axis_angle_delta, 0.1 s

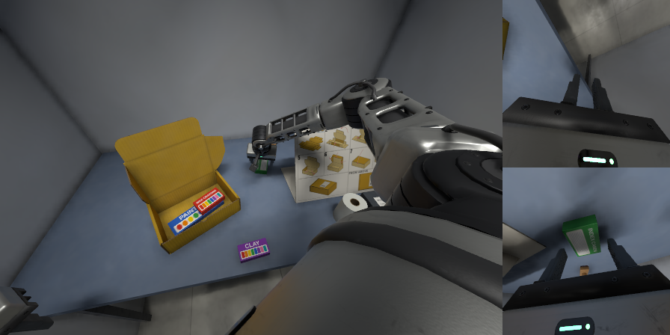R 503 -428 41, 29 -31 -91, 73 68 0, 76. L 343 246 135, 10 0 -99, -40 92 -4, 24. Base. Head -39 45. Camera 104 -51 544, 56 -44 -70, -62 -78 0

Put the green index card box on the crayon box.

right position: 0.1 0.0 -2.2; rotation: 0.09 -0.95 0.32 0.1
left position: 0.0 0.0 0.0
base: 0.0 0.0 0.0
